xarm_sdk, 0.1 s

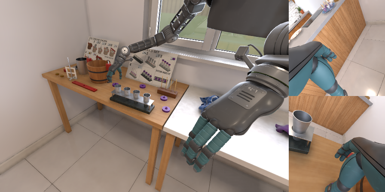R 428 -557 85, 0 0 -100, 97 23 0, 73, tips 15 3 124, 24 91 126, 6 90 125, -10 40 66. L 480 297 337, 0 0 -100, -100 0 0, 96, tips 15 12 123, 21 -106 124, 4 -106 125, -13 -107 122. Base. Camera 694 394 562, -41 -73 -54, -89 46 6
right.set_servo_cartesian([428.3, -557.3, 85.5, 179.9, 0.1, 103.3])
right.set_gripper_position(643)
right.move_thumb(14.8, 2.9, 124.5)
right.move_index(23.6, 90.6, 125.7)
right.move_middle(6.3, 90.3, 125.2)
right.move_ring(-10.0, 40.4, 66.0)
left.set_servo_cartesian([479.7, 296.6, 336.9, -180.0, 0.0, -90.0])
left.set_gripper_position(850)
left.move_thumb(15.0, 12.0, 123.1)
left.move_index(21.1, -105.7, 124.2)
left.move_middle(4.0, -106.2, 125.3)
left.move_ring(-12.6, -106.9, 121.5)
base.move(0.0, 0.0, 0.0)

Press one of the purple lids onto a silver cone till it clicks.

right.set_servo_cartesian([421.0, -595.6, 62.3, 179.7, 0.2, 110.1])
right.set_gripper_position(644)
right.move_thumb(14.9, 3.0, 124.5)
right.move_index(23.6, 90.8, 125.7)
right.move_middle(6.2, 90.4, 125.2)
right.move_ring(-9.9, 40.4, 66.1)
left.set_servo_cartesian([479.7, 296.8, 336.8, -180.0, 0.0, -90.0])
base.move(-0.1, 0.1, 0.0)
